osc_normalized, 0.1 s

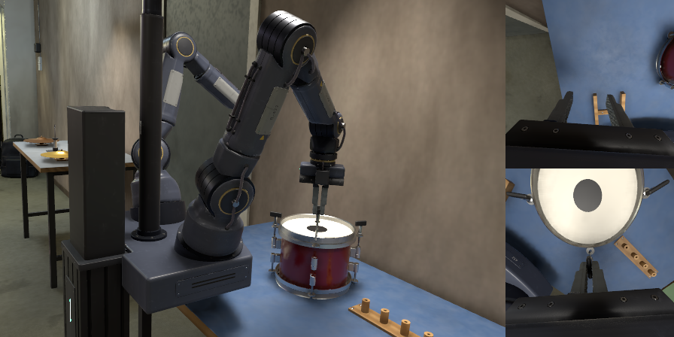R 346 -217 258, 0 0 -100, 73 -68 0, 7. L 421 241 252, -1 0 -100, -18 -98 0, 55. Base. Camera -455 -999 575, 58 79 -19, 81 -59 6

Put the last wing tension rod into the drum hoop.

[0.001, -0.002, -0.010, -0.001, 0.007, 0.000, 0.99, 0.000, 0.000, 0.000, 0.000, 0.000, 0.000, -0.01, 0.000, 0.000, 0.000]
